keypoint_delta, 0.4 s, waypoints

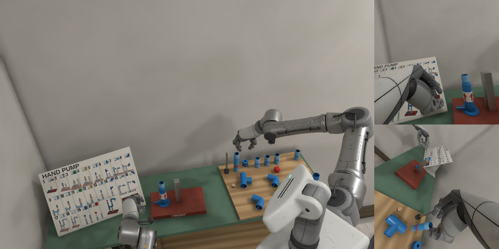R 219 1078 1281, 3 95 31, -100 0 9, 30, tips 15 27 134, 26 74 136, 7 74 136, -11 43 71. L -266 1160 1021, 24 73 65, 45 51 -74, 12, tips 16 -37 134, 26 -64 135, 6 -65 135, -11 -44 71. Base. Camera 1300, -3 58 81, 100 6 0

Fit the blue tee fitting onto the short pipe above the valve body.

R500511500507499499491499500t499494500i500506500m500506500r500500500 L500500500502502497498498503t500500500i500500500m500500500r500500499 B500500500
